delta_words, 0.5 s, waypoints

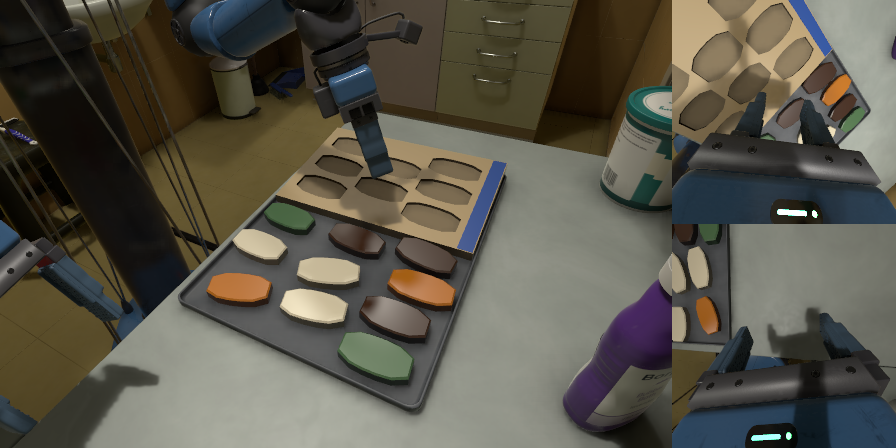R -250 307 186, 45 89 -12, -28 1 -96, 94. L 36 309 473, 30 94 -18, 9 -22 -97, 49. Base. Camera 417, -4 67 74, 100 6 0

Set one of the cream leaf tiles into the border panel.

R down 1 near 1 tipaway 0 L left 17 down 1 near 27 tipnear 1 ccw 40 tipleft 9 close 1 B500500500
